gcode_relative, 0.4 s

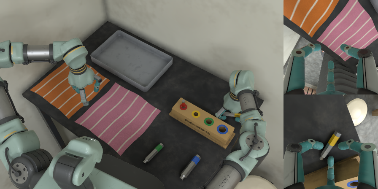R 654 -220 6, 0 0 -100, -95 -30 0, 43, tips 0 -30 133, 26 15 133, -25 15 132. L 409 298 168, 0 0 -100, 87 -50 0, 60, tips 0 38 147, 33 -19 147, -33 -19 147. Base. Camera -110 -266 1153, 50 31 -81, 46 -89 -5

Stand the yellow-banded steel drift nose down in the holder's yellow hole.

T1 G91 G1 X6.7 Y-20.5 Z13.2 A0.0 B0.0 C0.0 S42.0
T1 M100 (thumb) 0.0 1.6 -1.5
T1 M100 (index) -1.5 -1.5 0.6
T2 G91 G1 X0.0 Y0.0 Z0.0 A0.0 B0.0 C0.0 S60.3
